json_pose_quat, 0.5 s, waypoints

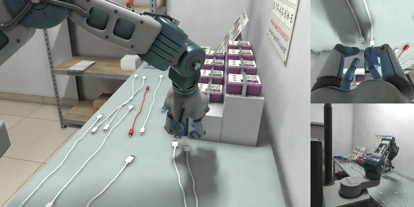R 614 363 884, -1 43 -90, -73 62 30, 28, tips 0 -23 158, 23 0 157, 0 23 157, -23 0 157. Base. Camera 731 -289 1276, -28 86 -44, 95 31 -1
{"arm": {"position": [0.614, 0.363, 0.884], "rotation": [0.081, -0.387, 0.896, 0.203], "gripper": 0.028, "thumb": [0.000, -0.023, 0.158], "index": [0.023, 0.000, 0.157], "middle": [0.000, 0.023, 0.157], "ring": [-0.023, 0.000, 0.157]}, "base": [0.000, 0.000, 0.000]}

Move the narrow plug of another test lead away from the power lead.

{"arm": {"position": [0.609, 0.363, 0.901], "rotation": [0.095, -0.322, 0.921, 0.197], "gripper": 0.026, "index": [0.022, 0.000, 0.157], "middle": [0.000, 0.022, 0.157]}}
